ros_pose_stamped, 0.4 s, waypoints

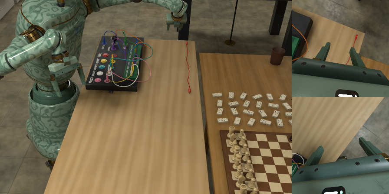R 489 -444 993, 32 -13 -94, -38 -92 -1, 110. L 641 389 926, -25 48 -84, 89 46 0, 60. Base. Camera 1235 -1400 1840, -31 73 -60, 92 40 1
right_pose: {position: {x: 0.4890, y: -0.4436, z: 0.9927}, orientation: {x: 0.965, y: -0.193, z: 0.173, w: 0.030}}
right_gripper: {position: 0.1100}
left_pose: {position: {x: 0.6413, y: 0.3886, z: 0.9261}, orientation: {x: -0.498, y: -0.819, z: -0.148, w: 0.243}}
left_gripper: {position: 0.0603}
base: {forward: 0.0000, left: 0.0000, turn_left: 0.000}

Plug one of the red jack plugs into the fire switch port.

right_pose: {position: {x: 0.4887, y: -0.4437, z: 0.9926}, orientation: {x: 0.965, y: -0.193, z: 0.173, w: 0.030}}
left_pose: {position: {x: 0.6747, y: 0.4874, z: 0.8972}, orientation: {x: -0.578, y: -0.696, z: -0.279, w: 0.322}}
base: {forward: 0.0000, left: -0.0001, turn_left: 0.000}
